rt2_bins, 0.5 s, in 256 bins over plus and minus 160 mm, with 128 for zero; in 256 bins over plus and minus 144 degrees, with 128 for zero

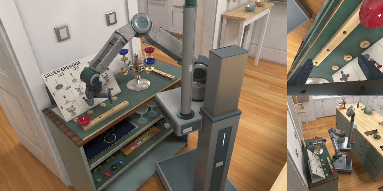R 173 524 151, 37 -17 -91, 41 91 0, 94. Base. Camera -857 610 839, 79 -25 -55, -34 -94 -7

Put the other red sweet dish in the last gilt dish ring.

0 114 205 104 128 128 130 38 128 128 128
